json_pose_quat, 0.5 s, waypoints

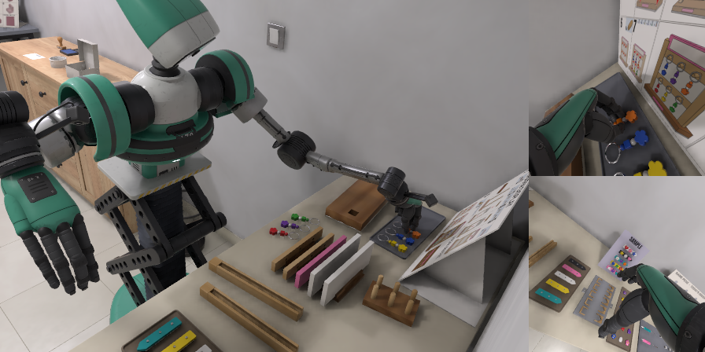R 415 -435 316, 0 0 -100, 100 0 0, 96, tips 15 -12 123, 21 106 124, 4 106 125, -13 107 122, -28 104 102. L 621 420 19, 14 4 -99, -3 -100 -4, 7, tips 15 -37 124, 24 -58 125, 6 -59 125, -10 -40 60, -21 -40 54. Base. Camera 902 -585 738, -55 65 -52, 74 67 6
{"right": {"position": [0.415, -0.435, 0.316], "rotation": [0.000, -0.707, -0.707, 0.000], "gripper": 0.096, "thumb": [0.015, -0.012, 0.123], "index": [0.021, 0.106, 0.124], "middle": [0.004, 0.106, 0.125], "ring": [-0.013, 0.107, 0.122], "little": [-0.028, 0.104, 0.102]}, "left": {"position": [0.621, 0.420, 0.019], "rotation": [0.021, -0.997, 0.015, -0.069], "gripper": 0.007, "thumb": [0.015, -0.037, 0.124], "index": [0.024, -0.058, 0.125], "middle": [0.006, -0.059, 0.125], "ring": [-0.010, -0.040, 0.060], "little": [-0.021, -0.040, 0.054]}, "base": [0.000, 0.000, 0.000]}

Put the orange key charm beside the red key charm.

{"left": {"position": [0.612, 0.410, 0.051], "rotation": [0.013, -0.995, 0.080, -0.061], "gripper": 0.000, "thumb": [0.017, -0.049, 0.120], "index": [0.023, -0.051, 0.123], "middle": [0.006, -0.052, 0.123], "ring": [-0.011, -0.042, 0.056], "little": [-0.021, -0.042, 0.051]}}
